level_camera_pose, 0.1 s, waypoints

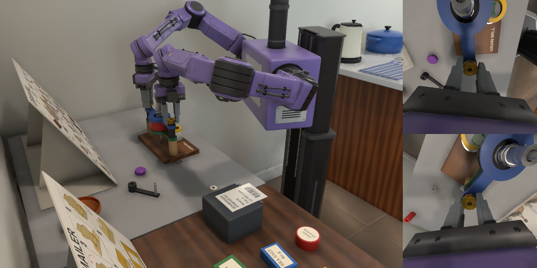R -214 461 1220, 0 100 0, -19 0 -98, 27. L -112 460 1058, -1 100 0, 96 0 29, 29. Base. Camera 613, -1 44 90, 100 2 0
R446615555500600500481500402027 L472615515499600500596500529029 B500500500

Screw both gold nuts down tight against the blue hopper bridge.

R446615555500600500482500402042 L472616515499600500595501531043
